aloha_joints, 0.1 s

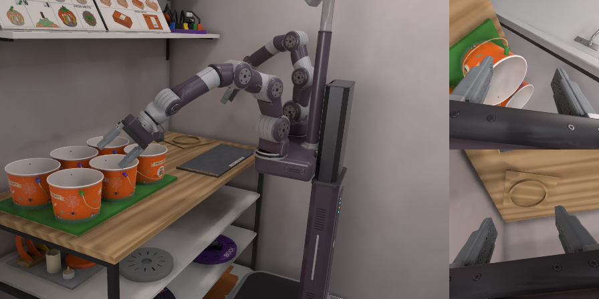R joints 19 -9 20 112 19 29 -33, 442 -282 265, 50 0 -87, 1 100 0, 80. L joints 63 18 41 54 31 24 -122, 385 726 250, 51 54 -67, 36 58 73, 80. Torso joints 689. Base. Camera -344 1665 628, 36 -89 -29, -92 -39 6
[1.101, 0.317, 0.714, 0.939, 0.540, 0.413, -2.135, 0.85, 0.333, -0.157, 0.354, 1.954, 0.335, 0.513, -0.579, 0.85, 0.689, 0.000, 0.000, 0.000]

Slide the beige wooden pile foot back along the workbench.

done
